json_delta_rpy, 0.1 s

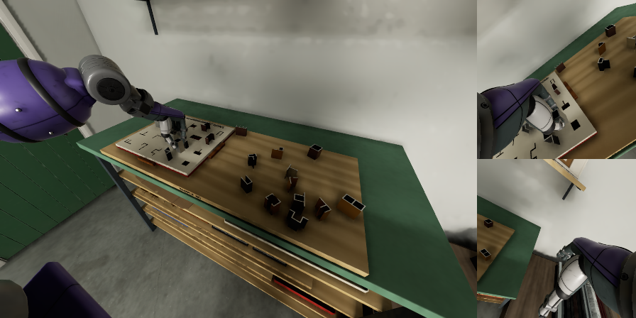R 369 -340 365, 0 0 -100, 97 -26 0, 96, tips 15 -12 123, 21 106 124, 4 106 125, -13 107 122. L 462 388 117, -1 0 -100, -100 5 1, 6, tips 15 -32 125, 15 -62 125, 7 -44 67, -10 -41 59. Base. Head 27 40. Camera 184 39 392, 68 35 -64, 45 -89 0

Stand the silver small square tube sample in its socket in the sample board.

{"left": {"position": {"x": -1.2, "y": -1.6, "z": -10.9}, "rotation": {"roll": 0.1, "pitch": 0.0, "yaw": 1.3}, "grip": 0.00}}
